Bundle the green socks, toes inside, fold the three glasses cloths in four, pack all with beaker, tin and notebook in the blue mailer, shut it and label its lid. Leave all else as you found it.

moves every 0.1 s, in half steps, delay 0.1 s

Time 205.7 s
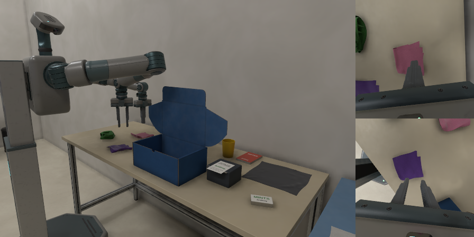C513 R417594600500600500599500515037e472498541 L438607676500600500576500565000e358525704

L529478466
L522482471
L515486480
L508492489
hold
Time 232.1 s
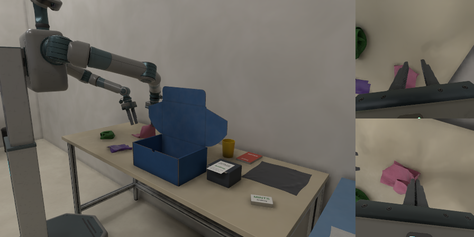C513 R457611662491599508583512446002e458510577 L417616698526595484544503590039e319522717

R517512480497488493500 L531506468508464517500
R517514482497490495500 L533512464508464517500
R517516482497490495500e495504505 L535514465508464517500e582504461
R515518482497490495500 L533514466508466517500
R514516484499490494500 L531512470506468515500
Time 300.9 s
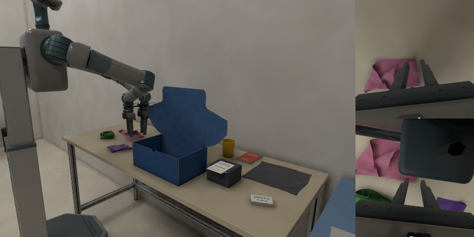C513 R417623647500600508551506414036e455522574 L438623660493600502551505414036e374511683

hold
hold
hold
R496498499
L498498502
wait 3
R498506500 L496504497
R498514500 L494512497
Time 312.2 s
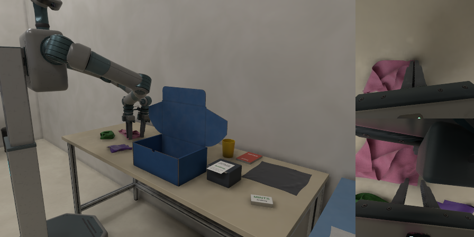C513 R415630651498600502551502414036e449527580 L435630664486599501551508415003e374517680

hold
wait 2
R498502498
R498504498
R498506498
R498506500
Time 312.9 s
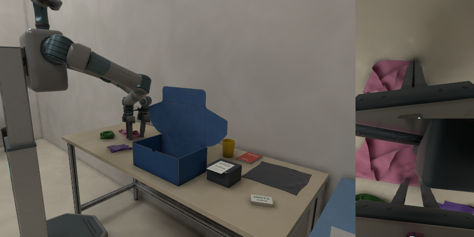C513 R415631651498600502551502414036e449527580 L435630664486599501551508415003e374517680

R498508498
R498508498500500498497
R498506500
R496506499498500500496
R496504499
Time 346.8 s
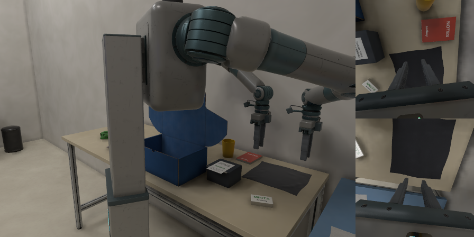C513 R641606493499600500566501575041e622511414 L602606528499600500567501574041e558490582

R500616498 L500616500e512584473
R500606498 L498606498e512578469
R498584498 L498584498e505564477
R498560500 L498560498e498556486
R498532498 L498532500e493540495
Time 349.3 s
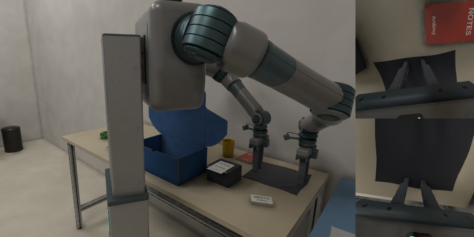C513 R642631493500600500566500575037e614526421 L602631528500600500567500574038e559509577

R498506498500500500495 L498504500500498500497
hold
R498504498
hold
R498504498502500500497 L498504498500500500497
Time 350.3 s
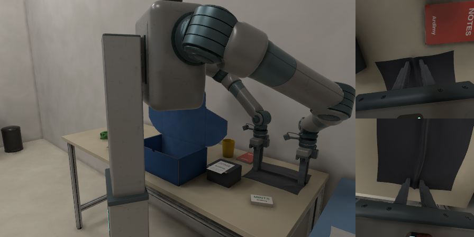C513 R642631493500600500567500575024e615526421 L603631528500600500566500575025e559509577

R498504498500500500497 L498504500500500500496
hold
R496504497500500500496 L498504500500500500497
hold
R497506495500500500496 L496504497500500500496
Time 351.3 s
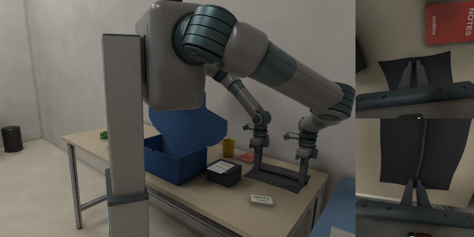C513 R642631493500600500567500575006e615526421 L603631528500600500566500575007e559509577

R498504498500500500495 L498504500500500500495
hold
hold
R497506495
hold
hold
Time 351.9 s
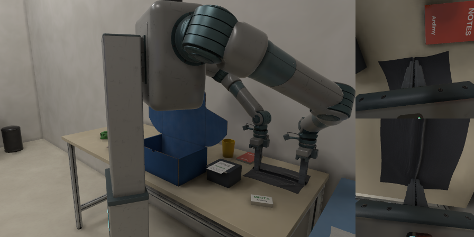C513 R642631493501600500567500575002e615526421 L603631528500600500567500575002e559509577

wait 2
R497492495 L498492500
R497478495 L498478502500502500500
R498456498500502502500 L500454502
R498436498500504502500 L500436502500504500500
R497426495500506500500 L503426505500506500500
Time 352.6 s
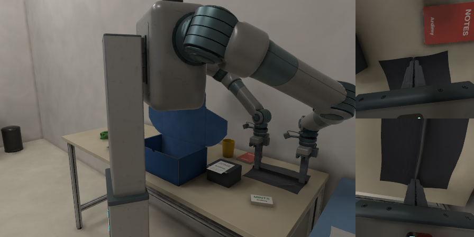C513 R642627493500600500567500574002e617522419 L603626528500600500567500574002e558505579

R499424496500508500500 L507426507500508500500
R504426501500510500500 L516428514500510500500e498450514
R510430501500514502500e514460500 L525432520500512500500e501452508
R514436502500516500500 L533434523500516500500e503454505
R516440504500516500500 L537440526500516500500
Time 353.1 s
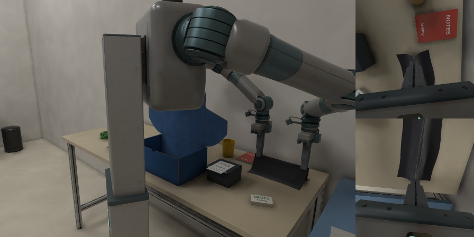C513 R643611493500600500573500569002e621513415 L606610531500600500572500569002e557494582

R514448504500516500500 L541448526500518500500
R514456504500518500500 L541458526502518500500
R510468501500516500500 L535468521502516500500
R508478501500512500500 L524478516502512500500
L513486508
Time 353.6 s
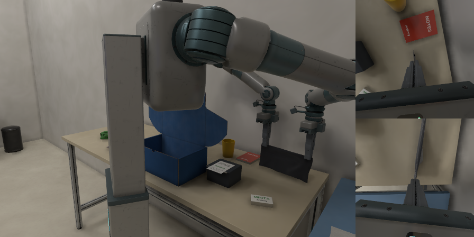C513 R646601494500600500581500559002e622509416 L615601537500600500581500559002e558489582

R500494498500504500500
hold
hold
R498498498
hold
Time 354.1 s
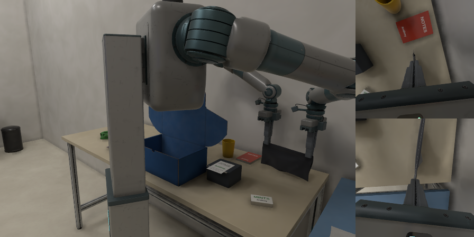C513 R647600494499600500582500557002e622508416 L616600538500600500582500557002e558489582

hold
hold
hold
hold
hold
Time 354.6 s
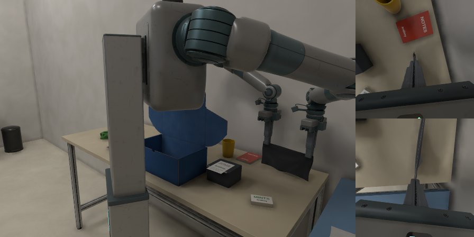C513 R647600495499600500582500557002e622508416 L616600538500600500582500557002e558489582

hold
hold
hold
R493506495 L493506495
R485514490 L485514490
R476526482 L476528484500502500500
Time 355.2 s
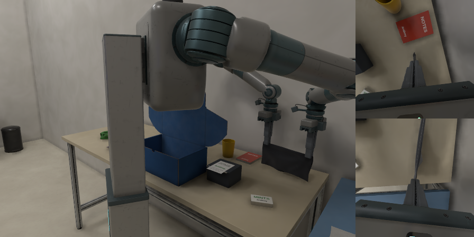C513 R646601494499600500582500557002e622509415 L616601537500600500582500557002e558489582

R469534477500500498500 L471536480500502498500
R463540474503500496500 L465542475501502496500
R464542473503500494500 L464542473503500494500e503522494
R462540472505500491500 L462540472505500491500e508520489
R464538473508500489500 L460540472508500489500
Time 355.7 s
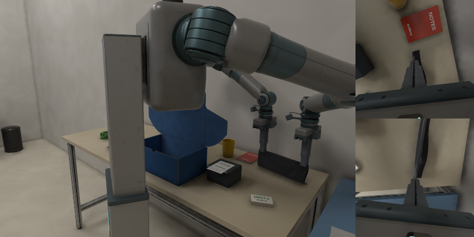C513 R639610489503600502582496557002e622514408 L609610532503600502582496557002e558494582

R460538472510500487500 L460538472510500487500
R462538472510500487500 L460538472510500487500
R462538472508500487500e495524465 L461538474510500487500
R462540472508500489500e495522467 L461540474508500487500
R461540474508500489500e492526471 L461540474508500487500
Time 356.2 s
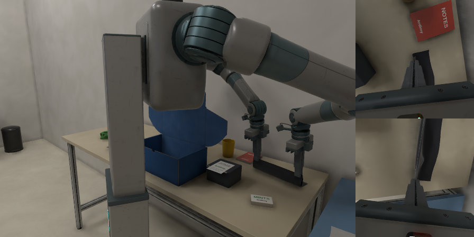C513 R630619483513599509581484557002e621519399 L600619527513599509581484556002e558501580

R461540474510500489500 L461540474508500487500e494560489
R463538474510500489500 L463536474508500489500e485570492
R467532477508500489500 L467532475508500489500e485566492
R474526482505500491500 L474524482507500491500
R482518487503500492500 L482518487505500493500
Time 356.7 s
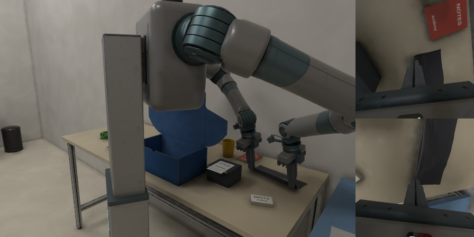C513 R623627478521597515579474555002e618526392 L593627521521597514579474555002e556514578

R489510492 L489510492
R495502495502500498500
hold
R498498500
hold
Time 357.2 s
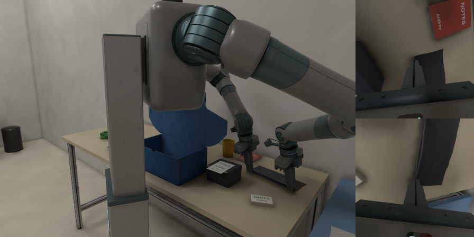C513 R622629477522596516579472555002e618527390 L592629520523596515579473555002e556516577

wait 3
R498500500 L498500502
hold
hold
L498498500
hold
hold
R493498495495500503513 L493496495497500506513
R489494490490500511531 L487494490492500511531
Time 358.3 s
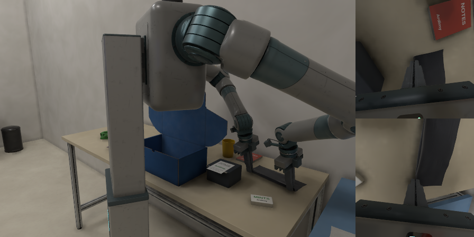C513 R622629477522596516579473555002e618528391 L592629521523596515579473555002e556516577

R485480490485500518500 L486480488487500518500
R487464492482502524503 L488464488484500524503
R488446498482506526500 L497446490484504526500
R490438501487512522500 L509438493485512522500
R492448499492522515500 L523448495490522515500
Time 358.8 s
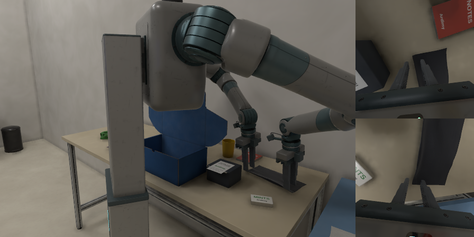C513 R619622476508600504583491555036e621520395 L590622519507600505583491555036e557507580

R495466493495532507500 L537466497495532509500
R493482491497540504500 L551480495499538504500e532470472
R494488489499542504500 L565486495500542502500e537472465
R494490485500542502500 L574490492500542502500e538484459
R494492485500542502500 L578492491500542502500e537494457
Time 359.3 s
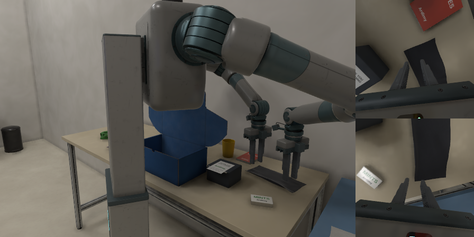C513 R618616475502600500595498532036e621520394 L601616518502600501595498532036e563499575

R494492487500542502500 L577492487500542502500e537498453
R494494487500542502500 L575492485500542500500
R496494487500540502500 L570494480500542500500
R495496489500540502500e499504494 L565496473500542500500
R497498492500540502500 L553498467500542500500
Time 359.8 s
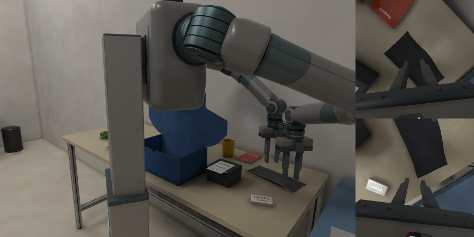C513 R618615472501600500600499500036e620521391 L618615515500600500600500500036e570500565

R501500496500542500500 L544500464498542500500
R504504499502542498500 L538504461498542500500
R506508501502542498500 L536508459498542500500
R510512501502542498500 L537510457498540500500
R512514504502540498500 L537514457498540500500
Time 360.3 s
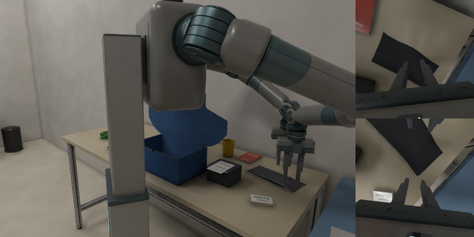C513 R619616471501600500595499468036e619524390 L628616506499600499595500468036e575504555

R511518506502540498500 L537518455498540502500e522530434
R513520508502542498500 L537518455498542502500
R513520508502542498500 L535520453498542500500
R513520506502540498500 L535520455496542499500
R513518506503538496500 L535518457496540499500
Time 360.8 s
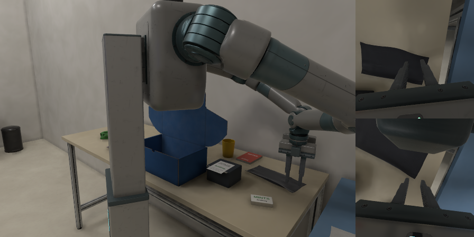C513 R622621473502600501579499439036e617529390 L637621496497600498580501439036e580511541

R511518506503536496500 L532516462498536500500
R509512505502528498500 L525512469498528500500
R506506503502520498500 L515508478500520500500
Re501500504 L508502489
R498502500500506500500 L501500496500504498500
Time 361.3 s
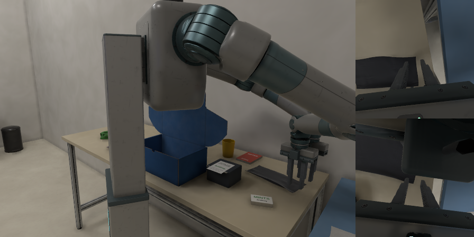C513 R624624474504600502564500423036e615532391 L643624489495600497563500423036e581516529

R498498502500502500500
R498498502
hold
hold
hold
R498504502502500498500 L496504501
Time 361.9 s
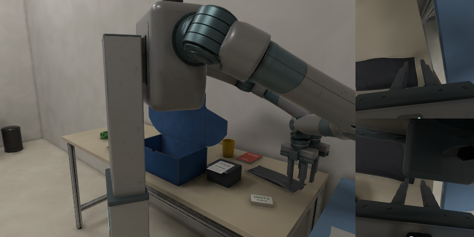C513 R624624474504600503563500422036e616532391 L643624489496600497563500422036e581516530

R498512502 L496510501502500498500
R497520504504500499500 L496520501504500499500
R497524506507500497500 L496522501506502499500
R497522506 L496522501
R497516504504500499500 L496516501504500499500
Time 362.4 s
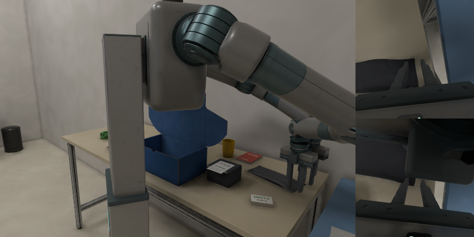C513 R624629474505600506563501422036e614535390 L643628489497600500562502422036e581519527

R498508502
L496502501
hold
hold
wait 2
L496496501e501498492
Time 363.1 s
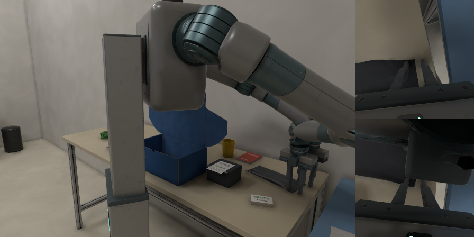C513 R624630475505600507563502422036e614536390 L643630489497600501563502422036e581520526

hold
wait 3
R498498502
R498502502 L496500499
R498504502 L496504499
R498506502 L496506501
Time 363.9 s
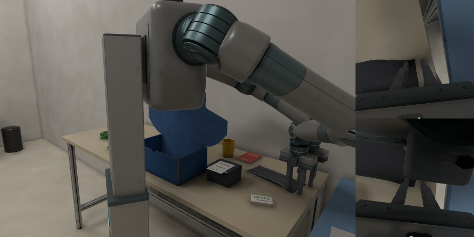C513 R624630475505600507563502422036e613536390 L643630489497600501563502422036e581519526

R498506502 L498506502
R498506500 L498506502
R498506500500500498500
L498506502
R498506500500500500497 L498506502498500500497
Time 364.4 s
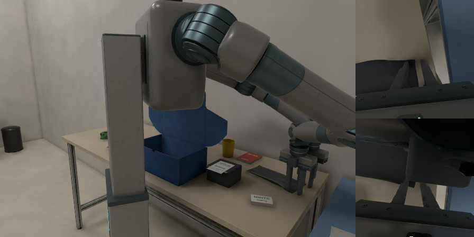C513 R624631475505600507563502422036e613536390 L643631489497600501563503422036e581520525

R498506502 L495506503
R498506502500500500496 L495504503498500500496
R495506503 L495504505500500500500
R496506501500500500497 L495504505500500500496
R495504503 L493504505
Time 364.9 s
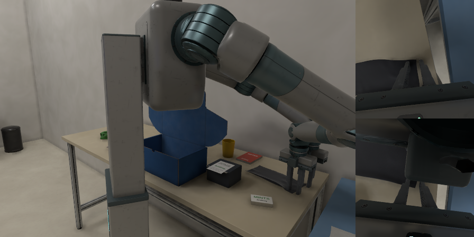C513 R624631475505600508563503422026e613536390 L642631489497600501563503422026e581520525

R496504501500500500496 L493504505500500500497
R493504503 L493502507
R493506503500500500496 L493502507500500500495
L493504507
R493504503500500500496 L493504505500500500497
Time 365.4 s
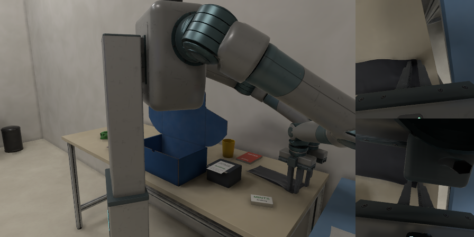C513 R624631476504600508563504422017e613537390 L642631490497600501563503422017e580520527

R493504503 L493504505
R493506503500500500495 L493504505502500502495
R493506503 L493504507
R493504505500500500497 L493504507502500502497
R493504505 L493504507
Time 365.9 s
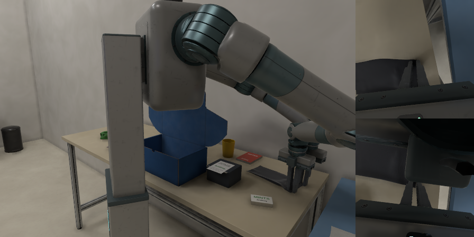C513 R623631477504600509562504422009e613537391 L641631491496600502563504422008e581520527

R493506505 L493506507
R493506503502500500500
L493504505
hold
hold
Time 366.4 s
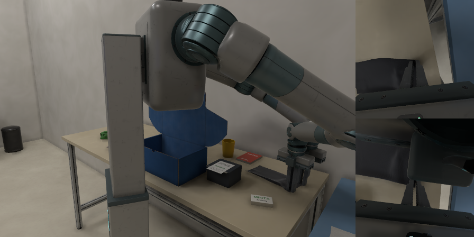C513 R622631478504599510562505422008e613537391 L641631491496600502563505422008e580519527

L495506503
hold
hold
hold
L495504503
hold
L495506503
hold
hold
L495504503
hold
hold
L495506503
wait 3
L495504503
hold
L495506503
hold
hold
L495504503
hold
L495506503
hold
hold
L495504503
hold
L495506503
hold
hold
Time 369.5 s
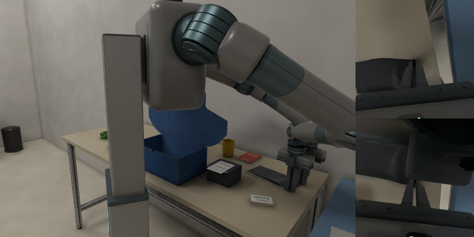C513 R622631478504599510562505422008e613537391 L641631491496600502563505422008e580520527

L495504503
hold
hold
L495506503
hold
hold
L495504503
hold
L495506503
hold
hold
L495504503
hold
R496508499
L495506503
R496506499
hold
L495504503
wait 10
R496504499
L495502503
R496502499
hold
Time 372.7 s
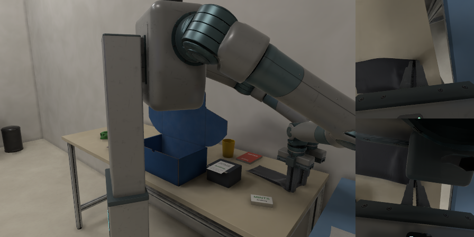C513 R622631478504599510562505422008e613537390 L641631491495600502562505422007e580520527

hold
L497500504500500500495
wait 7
R498502498
hold
R498500498
hold
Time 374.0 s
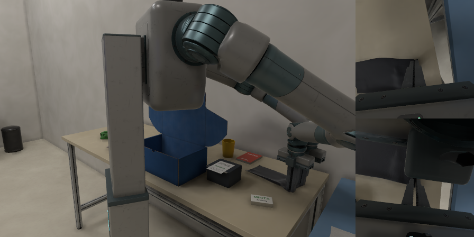C513 R622631477504599510562505422007e613537390 L641631492495600502562505422002e580520528

hold
R498502500498500500495
hold
hold
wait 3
L498500502
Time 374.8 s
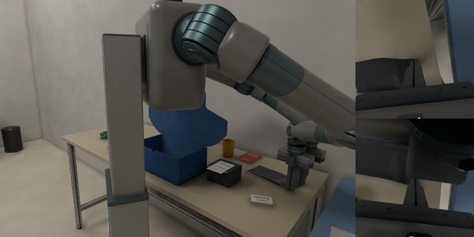C513 R622630478504599510563505422002e613537391 L640631492495600502562505422002e580520528

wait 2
R496500497 L498494502
R496492499 L497488504
R496482499 L497476506500500498500
R494474501498500500500 L495466505
R493468503 L493462505498500498500
R493466503498498498500 L493462505
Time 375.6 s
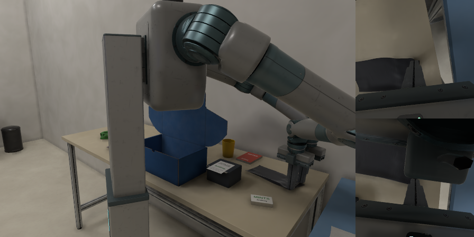C513 R622627478504599509563505422002e614535390 L640627492496600502562504422002e581516532

R494470501 L493470505
R496478501498500500500 L495478503
hold
hold
R496498501
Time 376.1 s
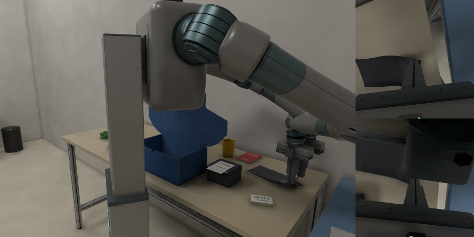C513 R622622478505600508563503422002e615533391 L640622493496600502562504422002e581513535

hold
hold
hold
hold
R495490503 L495488505
R490478511498500500500 L490476511498500498500
